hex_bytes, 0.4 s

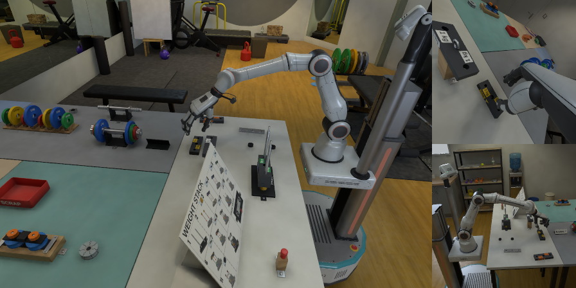R -58 700 1176, -4 99 11, -93 1 -36, 65, tips 24 54 177, 30 141 178, 6 140 178, -14 53 83, -30 54 77. Base. Camera 807, 1 56 83, 100 -3 0

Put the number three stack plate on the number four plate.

79477B80F79284EB7C855800800800800800800800800800800800800800800800800800800
